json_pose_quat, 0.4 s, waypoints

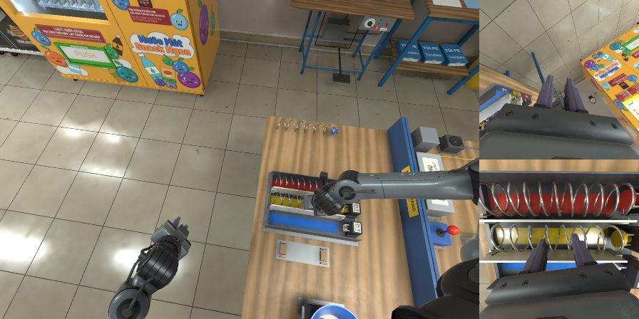R 291 -391 69, 19 -16 -97, -46 -88 5, 48. L 418 66 220, 52 -25 -82, 85 25 46, 24. Base. Camera 214 -30 939, 39 -22 -90, -49 -87 0
{"right": {"position": [0.291, -0.391, 0.069], "rotation": [0.054, 0.964, -0.235, 0.110], "gripper": 0.048}, "left": {"position": [0.418, 0.066, 0.220], "rotation": [0.290, 0.609, 0.734, 0.073], "gripper": 0.024}, "base": [0.000, 0.000, 0.000]}

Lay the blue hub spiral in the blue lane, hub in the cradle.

{"right": {"position": [0.289, -0.390, 0.129]}, "left": {"position": [0.418, 0.066, 0.221]}}
